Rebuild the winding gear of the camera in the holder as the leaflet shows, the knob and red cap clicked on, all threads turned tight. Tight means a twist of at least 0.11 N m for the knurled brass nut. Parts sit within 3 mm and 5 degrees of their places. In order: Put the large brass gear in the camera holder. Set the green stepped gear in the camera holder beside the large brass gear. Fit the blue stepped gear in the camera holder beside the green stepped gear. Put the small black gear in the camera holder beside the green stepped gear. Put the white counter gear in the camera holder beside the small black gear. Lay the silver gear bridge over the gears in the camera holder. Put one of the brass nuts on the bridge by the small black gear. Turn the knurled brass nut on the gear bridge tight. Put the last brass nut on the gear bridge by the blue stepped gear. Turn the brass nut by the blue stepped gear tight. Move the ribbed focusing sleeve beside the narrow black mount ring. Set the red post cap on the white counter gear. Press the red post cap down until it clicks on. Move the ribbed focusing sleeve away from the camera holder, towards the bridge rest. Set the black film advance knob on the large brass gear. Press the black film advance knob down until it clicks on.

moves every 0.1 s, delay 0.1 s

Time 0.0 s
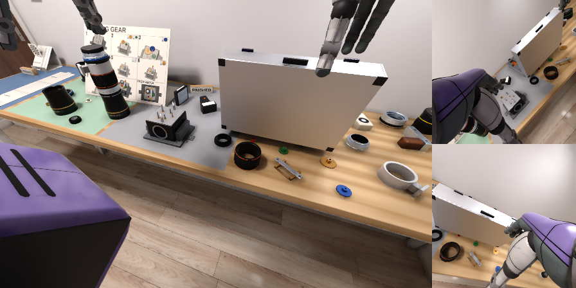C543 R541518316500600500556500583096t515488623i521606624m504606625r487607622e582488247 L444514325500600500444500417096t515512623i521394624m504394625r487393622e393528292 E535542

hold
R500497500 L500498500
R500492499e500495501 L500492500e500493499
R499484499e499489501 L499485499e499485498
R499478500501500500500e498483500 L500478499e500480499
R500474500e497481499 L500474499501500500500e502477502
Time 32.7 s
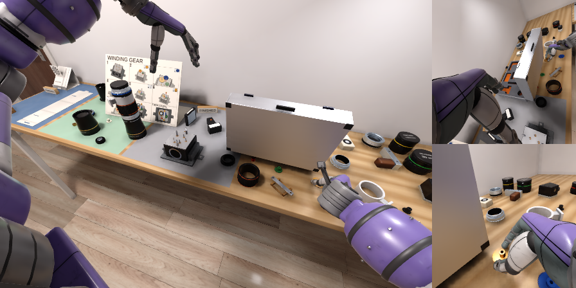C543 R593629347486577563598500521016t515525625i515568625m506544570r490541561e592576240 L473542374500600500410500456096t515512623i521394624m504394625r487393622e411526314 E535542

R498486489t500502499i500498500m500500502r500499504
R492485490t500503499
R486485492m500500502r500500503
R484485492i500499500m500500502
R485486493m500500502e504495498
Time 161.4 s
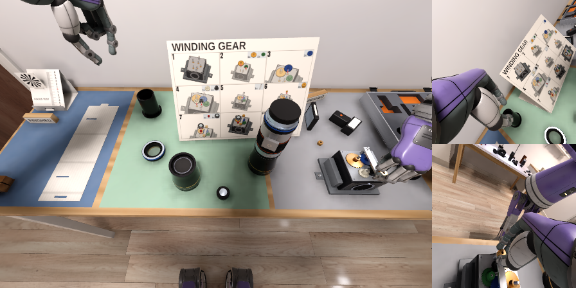C557 R605601298500600500434500425008t514535624i524557626m507558625r490540564e627532251 L447550336500600500451500413011t515472624i515435626m506456574r490460566e384519261 E500557

R500500499500554501500t503518493i498492496r500500497
R500500499501555501500t504519492i498491496m499491496r500500497
R500499499501555500500t504521492i498490496
R499499500500555500500m499491496r500500497e501491453 Le501500500
R499500500500555500500
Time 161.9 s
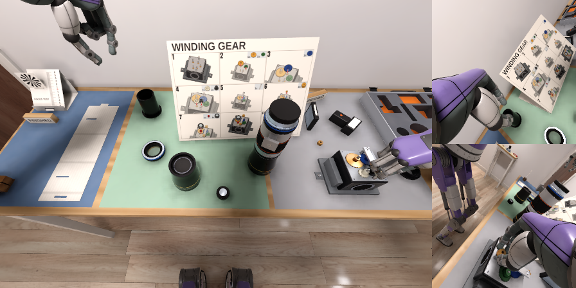C557 R605601297501600500402501519006t514536624i524558625m506558625r490540560e630527229 L447550335500600500451500413011t515472624i515435626m506456574r490460566e384518261 E500557

R499499500501553500500r500501497e496491457
R499500500501551500500 Le501500501
R499500501501543500500
R499499501500532500500i497489496r500501499e496482489
R499499501500526500500
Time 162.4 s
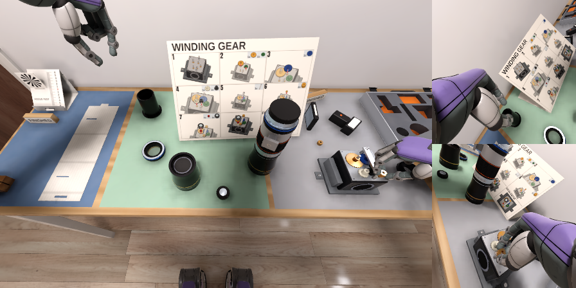C557 R605601297501600500449501586006t515536624i524558625m505557624r490541557e627520213 L447550336500600500451500413011t515472624i515435626m506456574r490460566e384519262 E500557

R499500501501525500500
R499500501501525501500r500501499
R499499501500525501500
R499500501500525500500
R499500501500526500500
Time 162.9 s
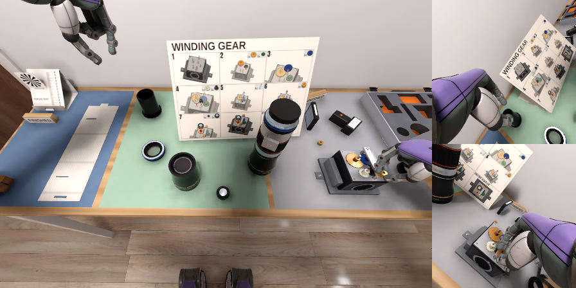C557 R605601297501600500492500600006t514536624i524558625m505556624r490543556e626518210 L447550335500600500451500413011t515472624i515435626m506456574r490460566e384519262 E500557

R500500501500529500500
R500500502499539500500
R500500502500548500500
R500500502500553500500
R501500502500554499500
